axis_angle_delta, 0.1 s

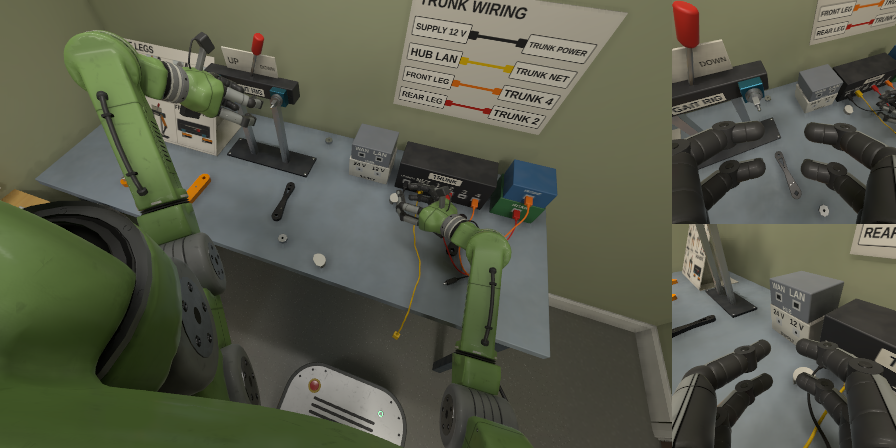R 613 16 877, 59 73 -34, 78 -63 1, 22, tips 18 -19 146, 18 19 146, -18 19 147, -18 -19 147. L 544 389 1105, 71 -30 -64, -39 -92 0, 32, tips 18 24 130, 18 -24 131, -18 -24 131, -18 23 131. Base. Camera 98 25 1490, 50 19 -84, 35 -94 0

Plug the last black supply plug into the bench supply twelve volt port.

right position: -1.7 -0.3 -0.1; rotation: -0.02 0.05 1.00 10.0; gripper: 2.2; index: 0.0 0.0 0.0; ring: 0.0 0.0 0.0
left position: 0.0 0.0 0.0; gripper: 3.2; thumb: 0.0 0.0 0.0; index: 0.0 0.0 0.0; middle: 0.0 0.0 0.0; ring: 0.0 0.0 0.0
